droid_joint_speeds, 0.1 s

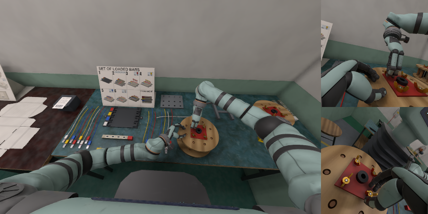R joints 54 39 -55 76 144 -127 -67, 409 -170 130, 0 0 -100, -92 39 0, 20, tips 12 23 104, 20 56 105, 5 56 105. L joints 27 23 -71 103 -25 -40 147, 363 -108 117, 13 -89 -44, -98 -5 -18, 25, tips 17 -23 104, 20 -60 105, 8 -61 105. Torso joints 383. Base. Head 3 49. Camera 76 5 662, 65 3 -76, 5 -100 0

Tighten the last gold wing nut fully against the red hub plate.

[-0.01, 0.00, 0.00, 0.00, -0.01, 0.01, 0.00, 0.75, 0.000, 0.000, 0.000, 0.000, 0.000, 0.000, 0.000, 0.000, 0.000, 0.00, 0.00, 0.00, 0.00, 0.00, 0.00, 0.00, 0.65, 0.000, 0.000, 0.000, 0.000, 0.000, 0.000, 0.000, 0.000, 0.000, 0.000, 0.000, 0.000, 0.00, 0.00, 0.00]
